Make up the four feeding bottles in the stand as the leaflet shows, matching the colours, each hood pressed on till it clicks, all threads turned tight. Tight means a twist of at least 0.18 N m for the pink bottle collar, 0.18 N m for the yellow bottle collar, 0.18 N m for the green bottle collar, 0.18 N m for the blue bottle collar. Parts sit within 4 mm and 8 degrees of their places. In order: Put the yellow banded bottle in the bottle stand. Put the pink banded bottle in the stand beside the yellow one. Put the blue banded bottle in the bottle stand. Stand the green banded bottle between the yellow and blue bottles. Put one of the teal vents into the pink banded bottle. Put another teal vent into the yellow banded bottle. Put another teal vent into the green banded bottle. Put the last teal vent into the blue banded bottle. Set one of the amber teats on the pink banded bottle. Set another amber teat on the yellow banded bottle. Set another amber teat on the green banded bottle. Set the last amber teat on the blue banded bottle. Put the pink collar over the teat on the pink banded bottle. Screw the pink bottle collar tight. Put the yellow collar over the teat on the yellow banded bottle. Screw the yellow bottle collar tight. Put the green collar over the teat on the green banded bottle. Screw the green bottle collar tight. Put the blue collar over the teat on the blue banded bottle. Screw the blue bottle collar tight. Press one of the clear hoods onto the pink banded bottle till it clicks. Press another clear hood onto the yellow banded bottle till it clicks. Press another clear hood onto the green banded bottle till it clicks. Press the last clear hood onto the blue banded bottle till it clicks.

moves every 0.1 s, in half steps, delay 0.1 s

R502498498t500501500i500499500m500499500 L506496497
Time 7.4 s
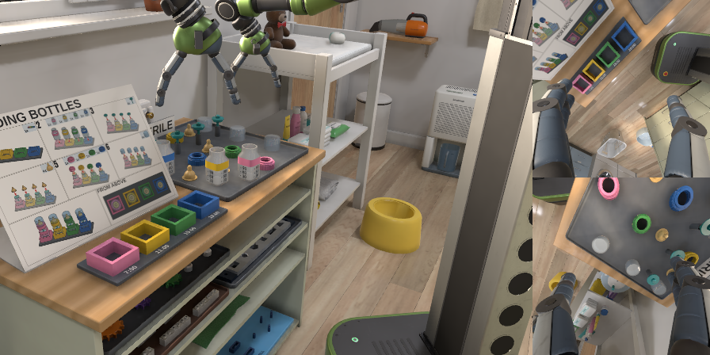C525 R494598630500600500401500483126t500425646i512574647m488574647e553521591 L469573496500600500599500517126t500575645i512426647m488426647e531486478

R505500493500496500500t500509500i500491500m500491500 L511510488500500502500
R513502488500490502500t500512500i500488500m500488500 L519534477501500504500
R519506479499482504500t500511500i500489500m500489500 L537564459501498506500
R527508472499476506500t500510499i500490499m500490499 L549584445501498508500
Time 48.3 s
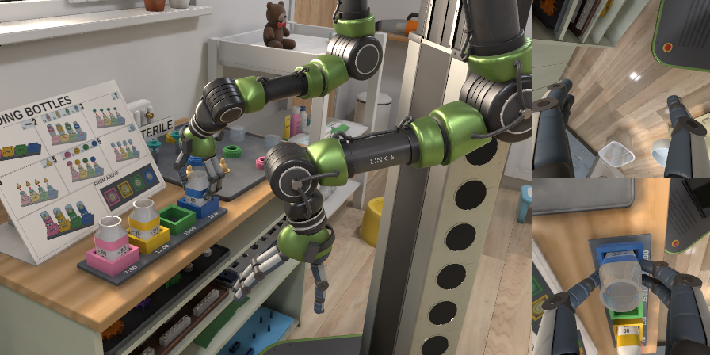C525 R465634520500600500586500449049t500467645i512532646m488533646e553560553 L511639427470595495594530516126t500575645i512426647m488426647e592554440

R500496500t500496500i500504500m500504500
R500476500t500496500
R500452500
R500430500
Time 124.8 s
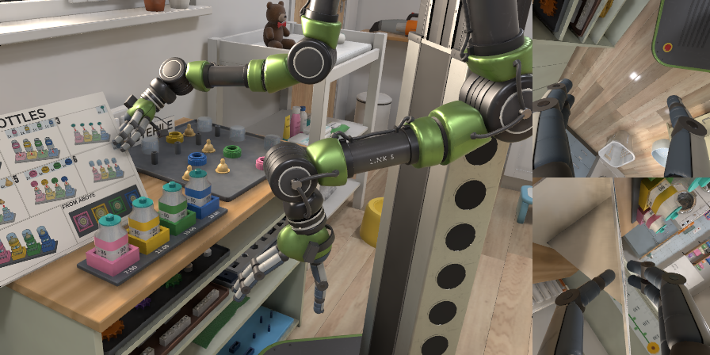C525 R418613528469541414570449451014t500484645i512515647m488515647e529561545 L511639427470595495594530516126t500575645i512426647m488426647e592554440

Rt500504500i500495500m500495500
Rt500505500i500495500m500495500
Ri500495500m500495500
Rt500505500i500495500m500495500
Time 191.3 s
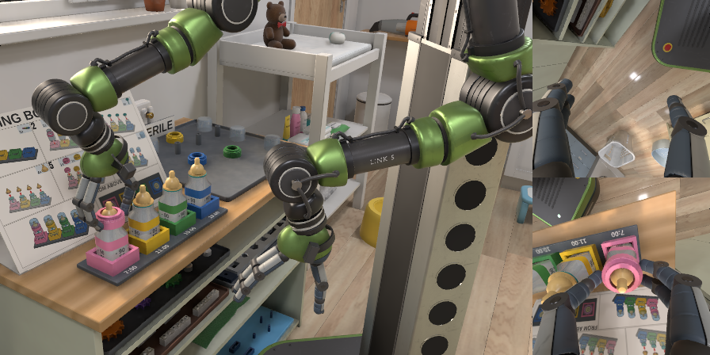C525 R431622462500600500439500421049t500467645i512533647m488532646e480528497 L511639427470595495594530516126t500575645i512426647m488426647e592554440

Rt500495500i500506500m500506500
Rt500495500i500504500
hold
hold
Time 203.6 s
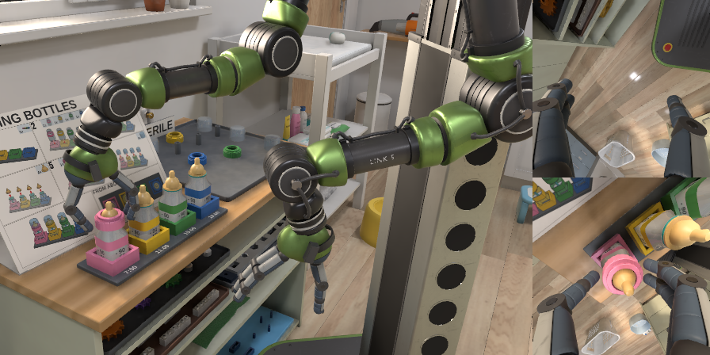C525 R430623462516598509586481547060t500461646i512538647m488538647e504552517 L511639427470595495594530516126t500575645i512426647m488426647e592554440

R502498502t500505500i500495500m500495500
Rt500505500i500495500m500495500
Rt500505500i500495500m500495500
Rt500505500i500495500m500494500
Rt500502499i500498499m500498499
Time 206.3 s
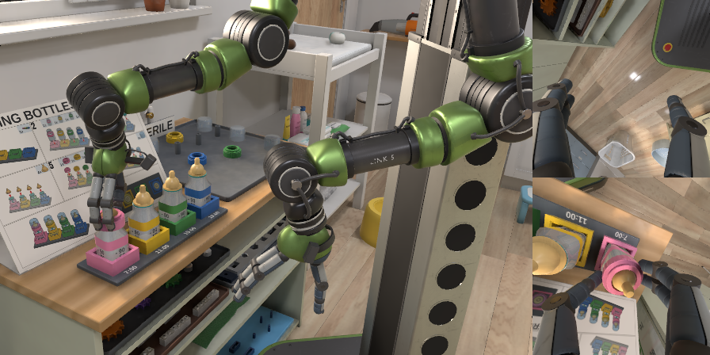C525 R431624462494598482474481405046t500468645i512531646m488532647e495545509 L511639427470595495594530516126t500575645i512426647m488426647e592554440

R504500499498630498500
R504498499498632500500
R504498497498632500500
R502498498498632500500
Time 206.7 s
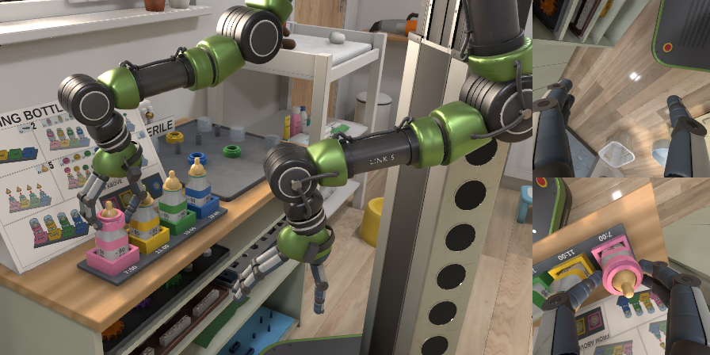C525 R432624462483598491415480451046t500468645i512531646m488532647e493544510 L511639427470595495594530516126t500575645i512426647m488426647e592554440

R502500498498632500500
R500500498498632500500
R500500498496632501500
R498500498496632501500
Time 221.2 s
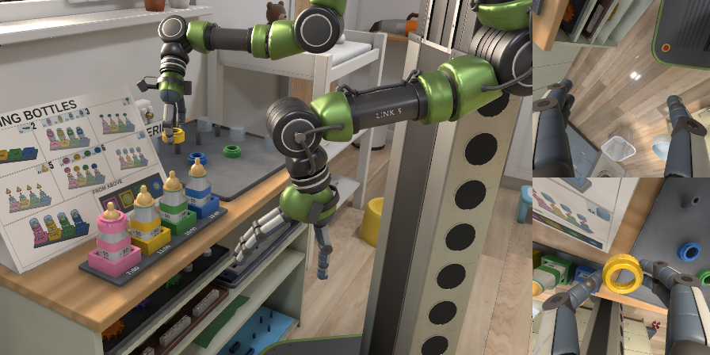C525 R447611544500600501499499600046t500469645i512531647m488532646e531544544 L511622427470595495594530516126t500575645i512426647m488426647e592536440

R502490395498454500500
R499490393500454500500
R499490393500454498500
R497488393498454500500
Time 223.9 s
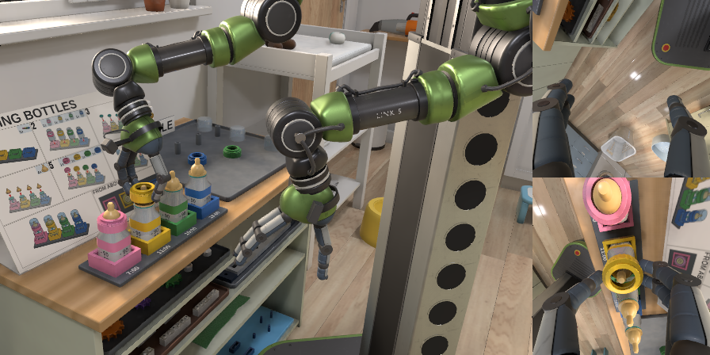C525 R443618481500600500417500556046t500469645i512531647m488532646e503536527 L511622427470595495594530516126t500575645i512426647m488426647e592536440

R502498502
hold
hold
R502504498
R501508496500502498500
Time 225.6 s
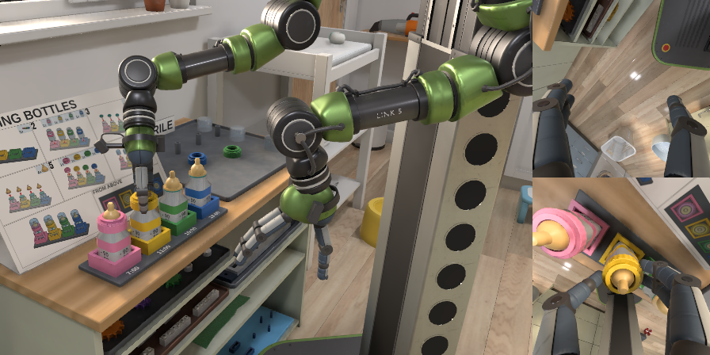C525 R443622480501600501496499600046t500469645i512531647m488532646e516541533 L511622427470595495594530516126t500575645i512426647m488426647e592536440

R500500500498606502500
R500500500500604502500
R500500500500598502500
R500500500498584502500
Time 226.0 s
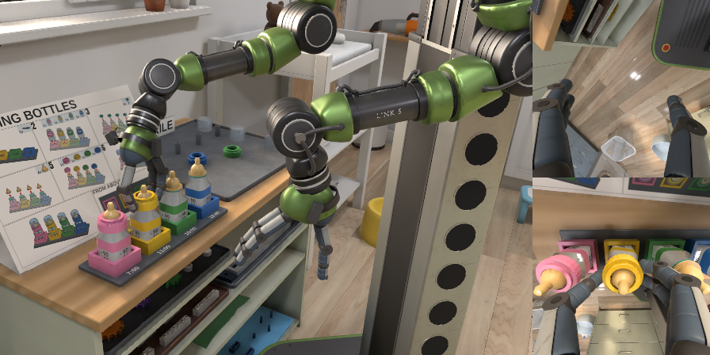C525 R443622480501600501555499583046t500469645i512531647m488532646e524543536 L511622427470595495594530516126t500575645i512426647m488426647e592536440

R500500500498556502500
hold
hold
hold
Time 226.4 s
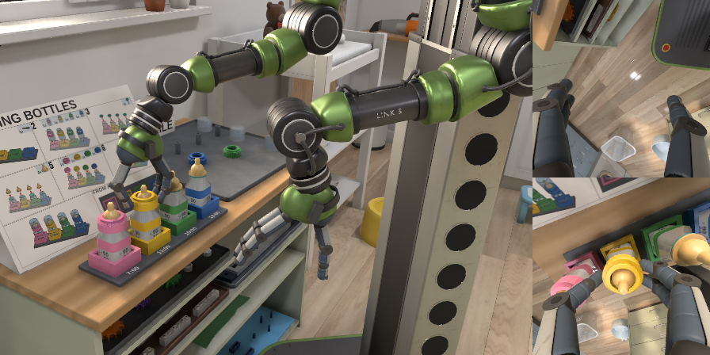C525 R443622480500600500574500568046t500469645i512531647m488532646e526543536 L511622427470595495594530516126t500575645i512426647m488426647e592536440

hold
Rt500509498i500491498m500491498
Rt500503500i500497500m500497500
Rt500499500i500501500m500501500
Rt500498500i500502500m500502500
Rt500497500i500503500m500503500
Rt500496500i500504500m500504500
Rt500494500i500505500m500505500
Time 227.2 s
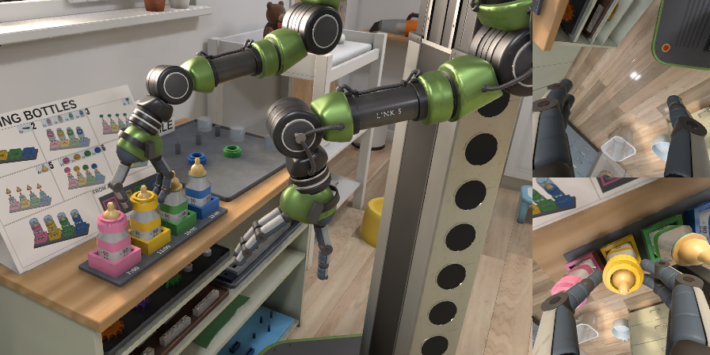C525 R442622480500600500574500568053t500466645i512535647m488536647e526543536 L511622427470595495594530516126t500575645i512426647m488426647e592536440

hold
Rm500502500
Ri500501500
R502498500500496500500
R502500500505474495500
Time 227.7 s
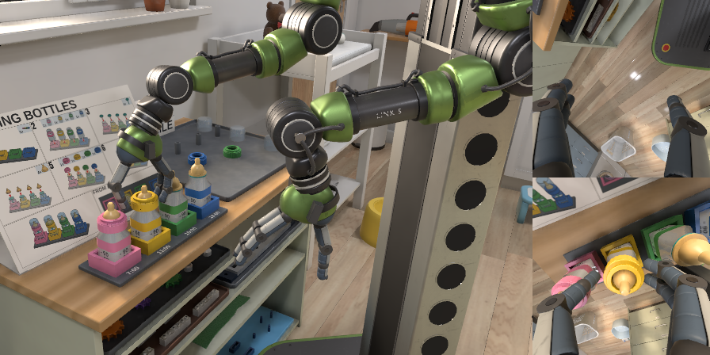C525 R442622480500600500574500568061t500461645i512538647m488539647e526543536 L511622427470595495594530516126t500575645i512426647m488426647e592536440

R502500500511444490500
R502500500517410490500
R501500496521388489500
R503500495521374493500
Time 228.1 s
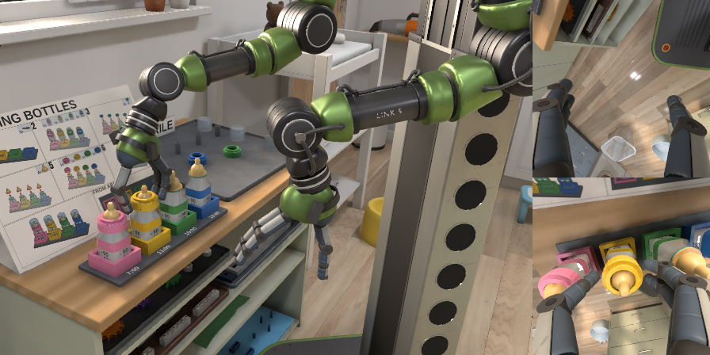C525 R443623481503600508545491589061t500461645i512538647m488539647e519542533 L511622427470595495594530516126t500575645i512426647m488426647e592536440

R503498495518370498500
R506498499512370498500
R506498501506370499500
R506498503502370500500
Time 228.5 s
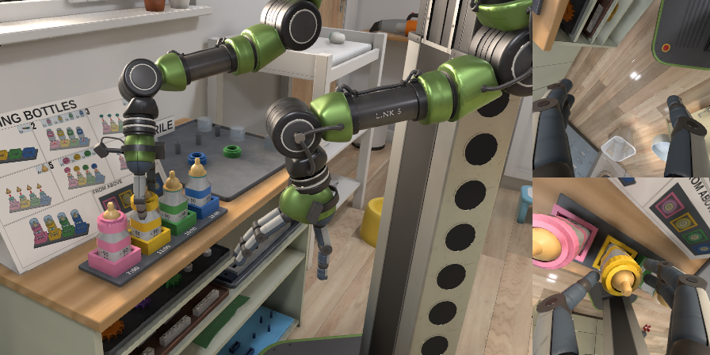C525 R443623480494598518470481593061t500461645i512538647m488539647e512540528 L511622427470595495594530516126t500575645i512426647m488426647e592536440

R505498503500370500500
R505498503500370498500
R503498504500372498500
R503498504500372498500
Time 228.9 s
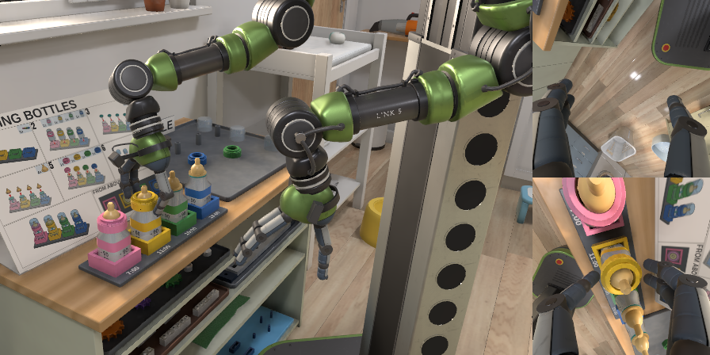C525 R443623481482598509413480545061t500461645i512538647m488539647e508538526 L511622427470595495594530516126t500575645i512426647m488426647e592536440

R503498504500372498500
R503498504500370500500
R501498506502370500500
R501500504502370500500
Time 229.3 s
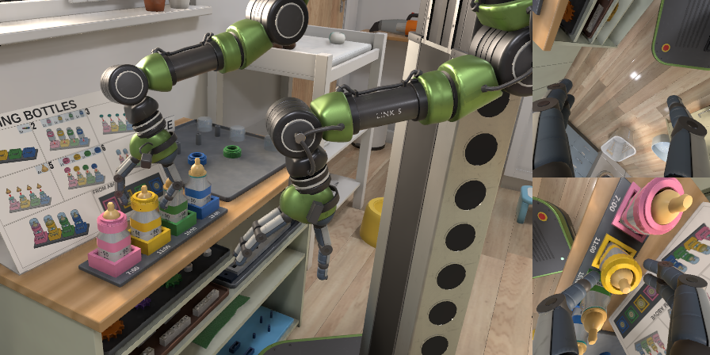C525 R443623481481598494406480471061t500461645i512538647m488539647e506537523 L511622427470595495594530516126t500575645i512426647m488426647e592536440

R499498504502370500500
R498500502500370500500
R499498504500370500500
R498498502500370500500
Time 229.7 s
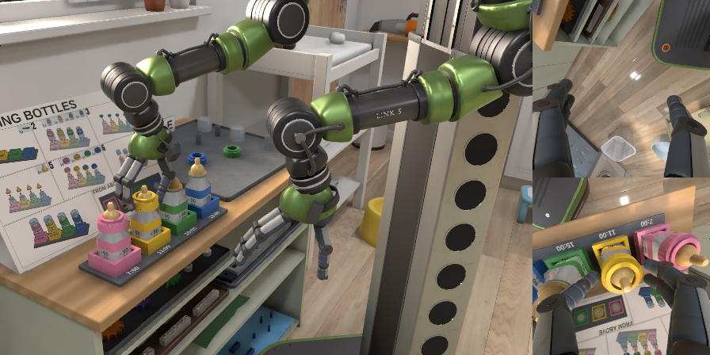C525 R443623481491598482454480413061t500461645i512538647m488539647e507537523 L511622427470595495594530516126t500575645i512426647m488426647e592536440

R498498502502372500500
R498500500502372502500
R498500500500370502500
R500498498500370502500
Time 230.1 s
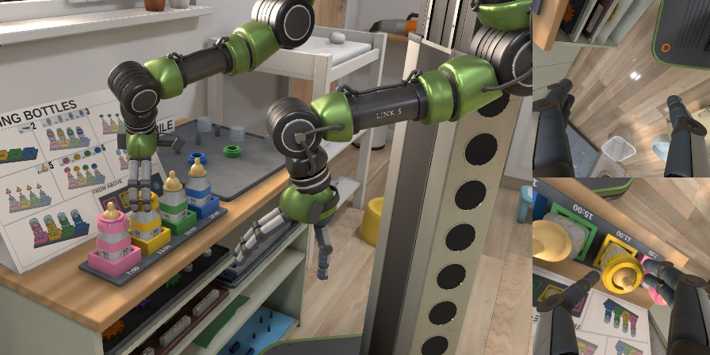C525 R442623481506598481528481406061t500461645i512538647m488539647e511538524 L511622427470595495594530516126t500575645i512426647m488426647e592536440

R500498500500370500500
R500498498500372502500
R500500498500370502500
R502500498498370502500
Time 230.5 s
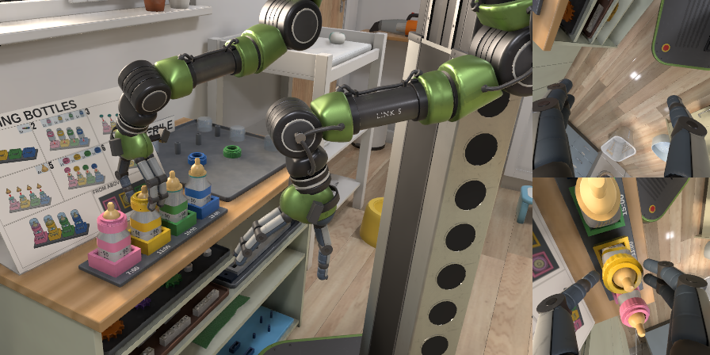C525 R442623481517598489581480445061t500461645i512538647m488539647e514540526 L511622427470595495594530516126t500575645i512426647m488426647e592536440

R502498498498374500500
R500498500498388502500
R500498498498408502500
R500500500500440502500
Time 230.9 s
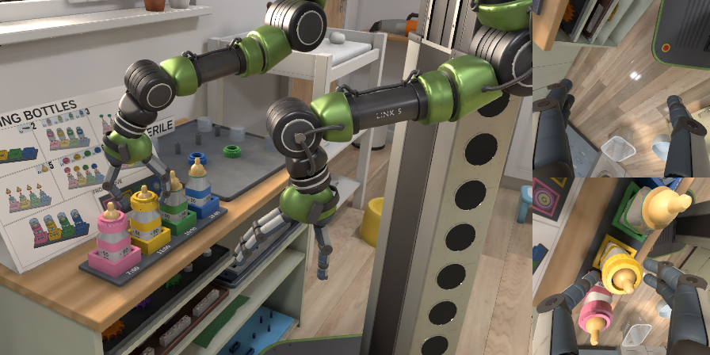C525 R442623480519598504595480523061t500461645i512538647m488539647e517541529 L511622427470595495594530516126t500575645i512426647m488426647e592536440

hold
hold
Rt500504500i500496500m500496500
Rt500505500i500495500m500495500
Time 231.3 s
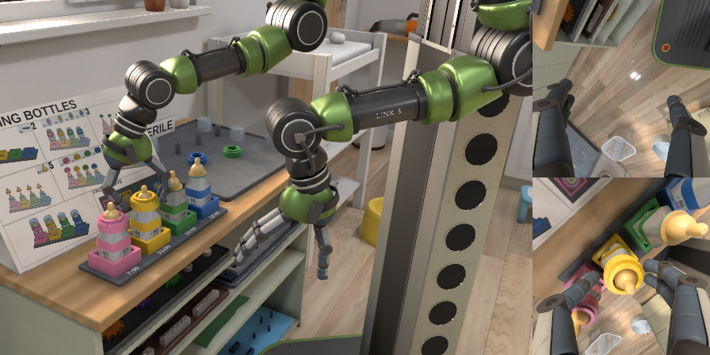C525 R442623480517598508589481540061t500461645i512538647m488539647e517541530 L511622427470595495594530516126t500575645i512426647m488426647e592536440

Ri500495500m500495500
Rt500505500i500495500m500495500
Rt500505500i500495500m500495500
Ri500495500m500495500
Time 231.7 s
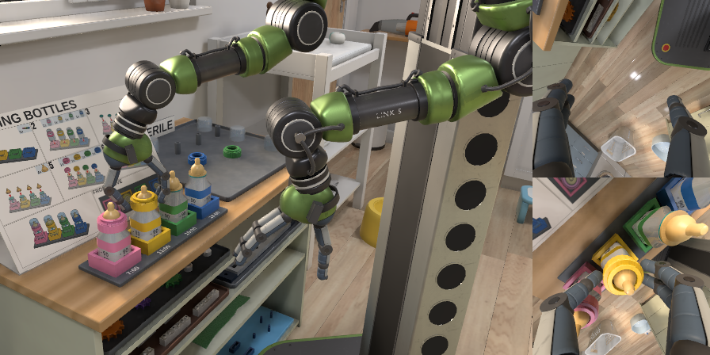C525 R442623480517598508590481540050t500467645i512533647m488533647e517541530 L511622427470595495594530516126t500575645i512426647m488426647e592536440

Rt500502500i500498500m500498500
Rt500507499i500494499m500495499
Rt500512497i500490498m500491498
Rt500513497m500490498
Rt500514497i500488498m500489498
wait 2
R502498502500528500500
R503498504500558500500
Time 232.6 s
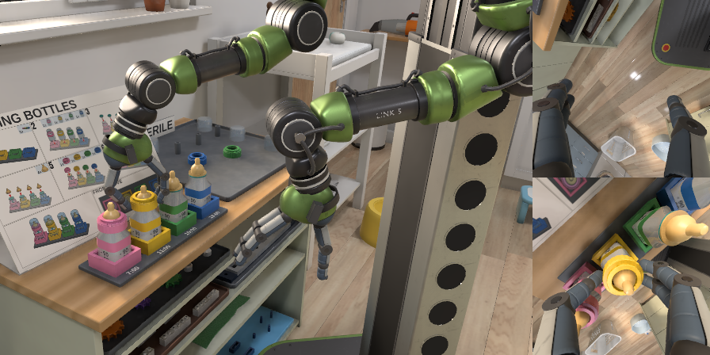C525 R442623480518598508591481537047t500468645i512532647m488532647e517541530 L511622427470595495594530516126t500575645i512426647m488426647e592536440

R503498504500592500500
R503498506500612500500
R503500506500626500500
R503500506500630500500
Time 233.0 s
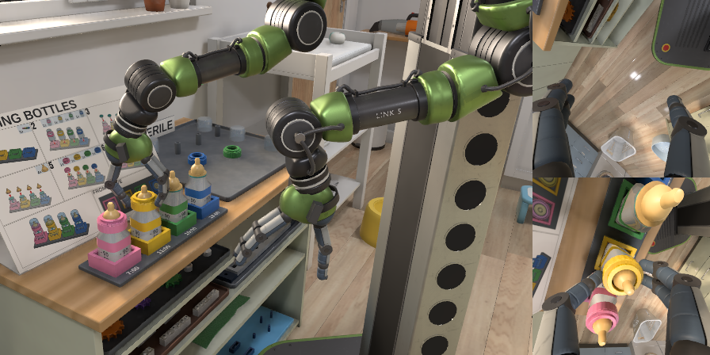C525 R443623481519598496596480478047t500468645i512532647m488532647e516541528 L511622427470595495594530516126t500575645i512426647m488426647e592536440

R503500504500630500500
R503498504502630500500
R505498503502630500500
R504498501502630500500
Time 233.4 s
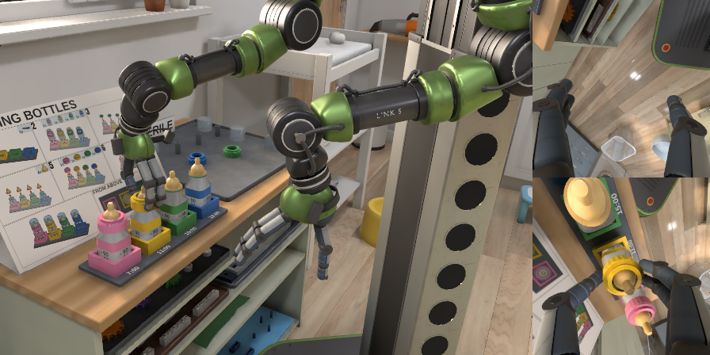C525 R443623481510598484552481417047t500468645i512532647m488532647e513539525 L511622427470595495594530516126t500575645i512426647m488426647e592536440

R504498501500630500500
R504498501500630500500
R504498499500630500500
R504498499500630500500
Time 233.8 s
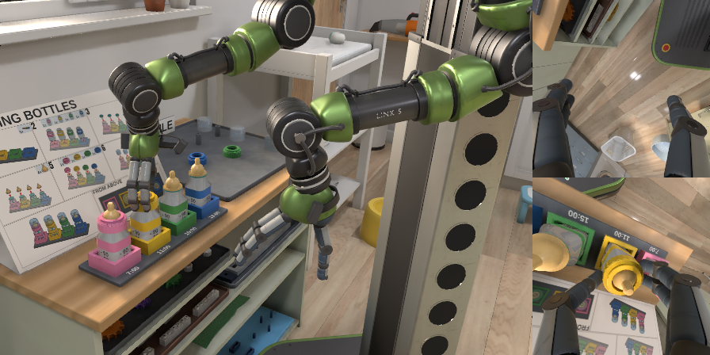C525 R443623481495598482479481404047t500468645i512532647m488532647e509537523 L511622427470595495594530516126t500575645i512426647m488426647e592536440

R504498497498630498500
R504498497498630498500
R502500498498630498500
R501500496498630500500
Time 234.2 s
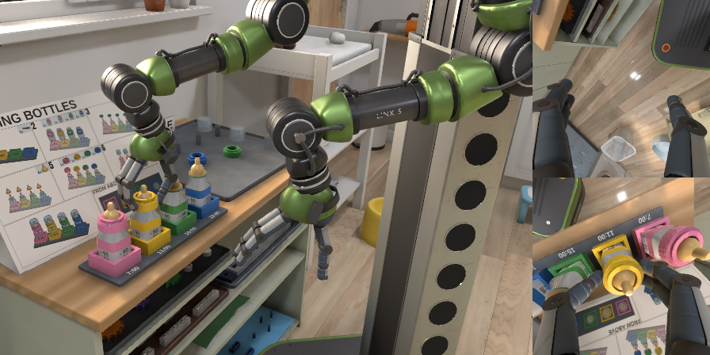C525 R444623481484598490418481447047t500468645i512532647m488532647e506536522 L511622427470595495594530516126t500575645i512426647m488426647e592536440

R501498496498630500500
R499498496498632500500
R499500496498632500500
R497500496498632500500
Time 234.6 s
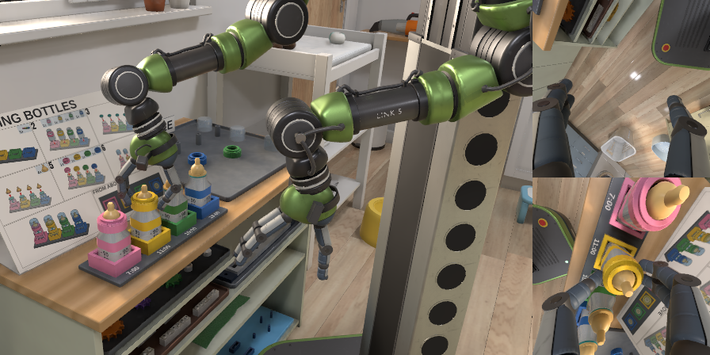C525 R444623481482598505404481520047t500468645i512532647m488532647e507537524 L511622427470595495594530516126t500575645i512426647m488426647e592536440

R497500496498630502500
R497500496498630502500
R496500499499632504500
R496500499499632504500
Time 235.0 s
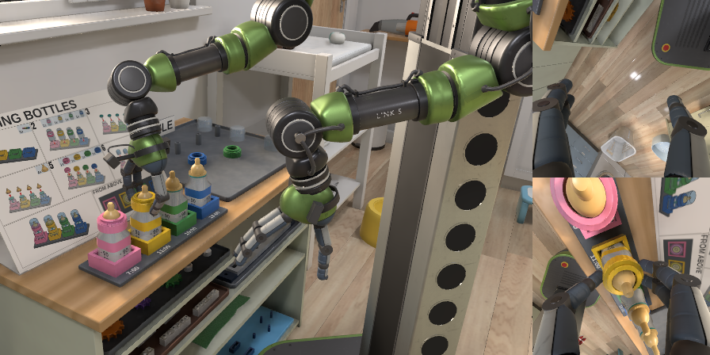C525 R444623480491598517445480582047t500468645i512532647m488532647e510539527 L511622427470595495594530516126t500575645i512426647m488426647e592536440

R494498501499632504500
R496500501499632504500
R494500503499632504500
R496500503499628504500
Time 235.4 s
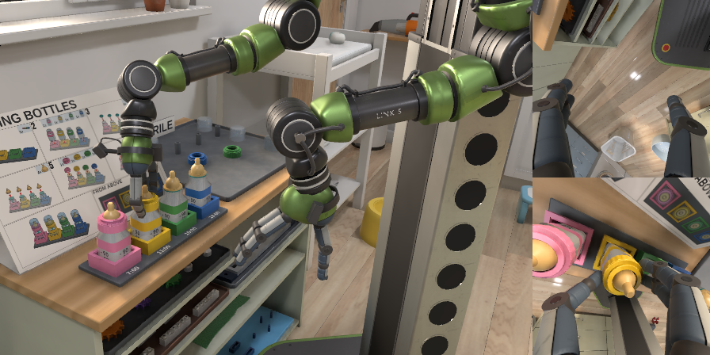C525 R443623480505598519520480596047t500468645i512532647m488532647e514540529 L511622427470595495594530516126t500575645i512426647m488426647e592536440

R496498503500614502500
R496498503500594502500
R498498502500560502500
hold
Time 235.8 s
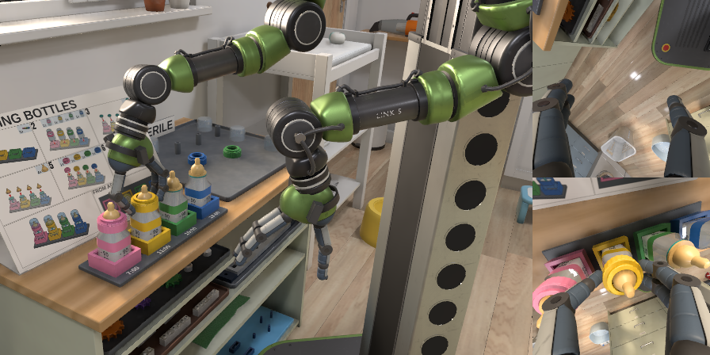C525 R443623480515598513570480569047t500468645i512532647m488532647e517541530 L511622427470595495594530516126t500575645i512426647m488426647e592536440

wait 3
Rt500507499i500494499m500495499
Rt500499500i500499500m500499500
Rt500498500i500502500m500502500
Rt500497500i500503500m500503500
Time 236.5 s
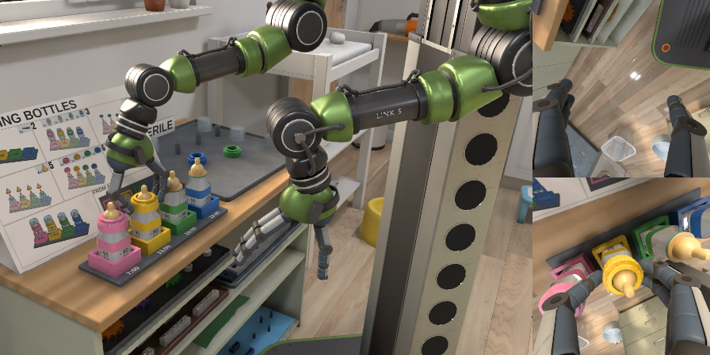C525 R443623480514598513572481566050t500466645i512533647m488533647e517541530 L511622427470595495594530516126t500575645i512426647m488426647e592536440

R500500500t500497500i500504500m500504500
Rt500495500i500506500m500505500
Ri500504500
hold
hold
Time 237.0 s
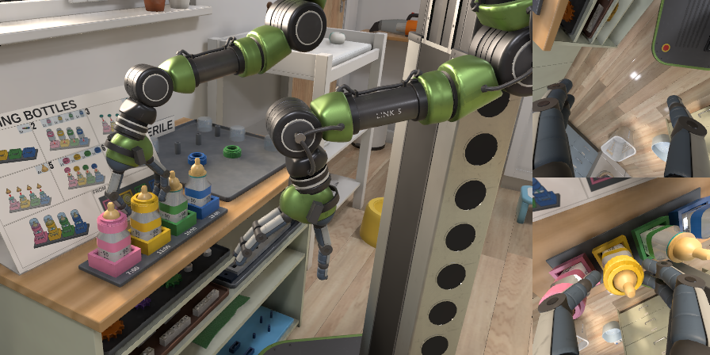C525 R442623480514598513572481566060t500461645i512538647m488538647e517541530 L511622427470595495594530516126t500575645i512426647m488426647e592536440

hold
R502498502500486500500
R504498499500458500500
R504498499500426500500
R506498499500398500500
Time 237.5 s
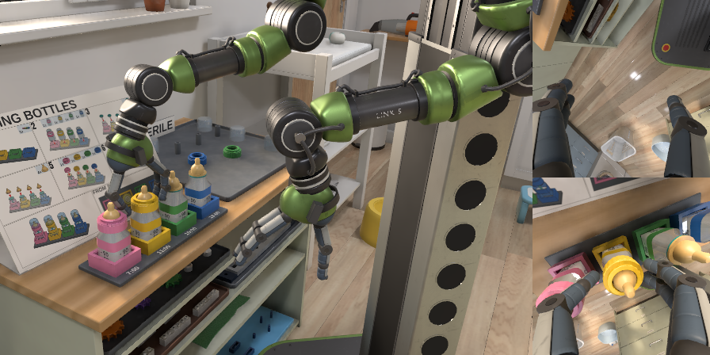C525 R442623480513598514566480572060t500461645i512538647m488538647e516541530 L511622427470595495594530516126t500575645i512426647m488426647e592536440

R506498499500380500500
R506498499498372500500
R504498499498370500500
R504498501498370500500
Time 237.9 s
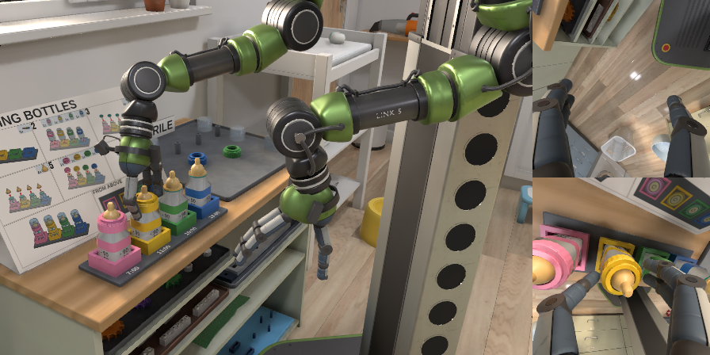C525 R443623480500598520499480598060t500461645i512538647m488538647e513540529 L511622427470595495594530516126t500575645i512426647m488426647e592536440

R504498501498370498500
R504498501500370498500
R505498503500370498500
R505500503500370500500
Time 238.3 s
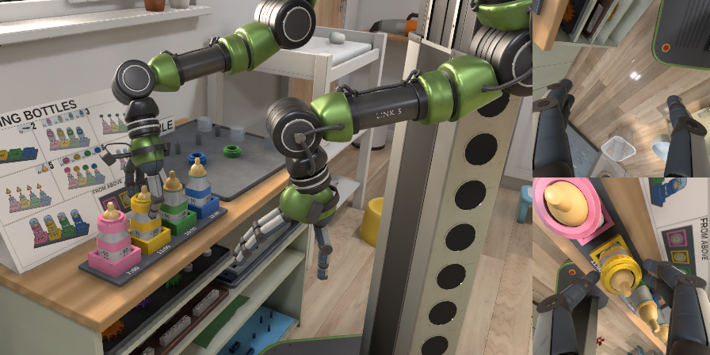C525 R443623480486598514430480568060t500461645i512538647m488538647e509538527 L511622427470595495594530516126t500575645i512426647m488426647e592536440

R505500503500372498500
R503498504500372498500
R501498504500372498500
R501498506500370500500
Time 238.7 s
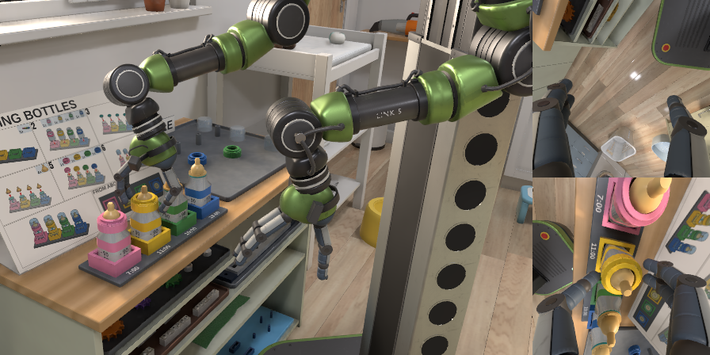C525 R443623481481598500402481499061t500461645i512538647m488538647e506537524 L511622427470595495594530516126t500575645i512426647m488426647e592536440

R501500506502370500500
R501498504502370500500
R500498502502370500500
R498498502500370500500
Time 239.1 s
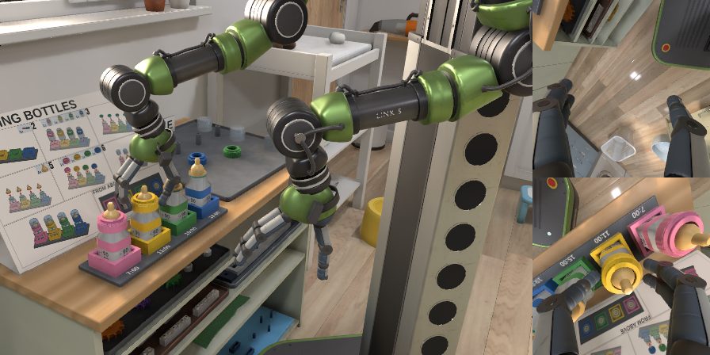C525 R443623481487598486431481430061t500461645i512538647m488538647e506537522 L511622427470595495594530516126t500575645i512426647m488426647e592536440

R498498502500370500500
R498498502500370500500
R498500502500372502500
R498500502500372502500
